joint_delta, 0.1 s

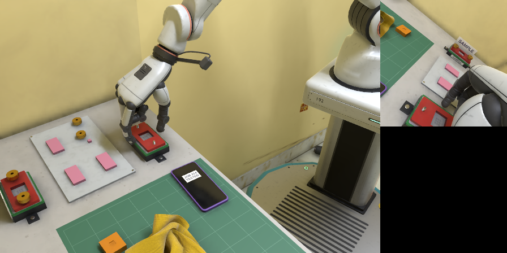R joints 40 28 110 60 20 -92, 582 -341 846, 0 -1 -100, 98 -22 0, 40, tips 22 24 177, 22 109 178, 9 61 104, -14 58 88, -31 56 82. Torso joints 503. Camera 1086 258 1449, -60 -53 -60, -66 75 0

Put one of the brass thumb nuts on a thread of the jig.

R500484491416517580499t499500500i500499500m500500501r500498504l500500501
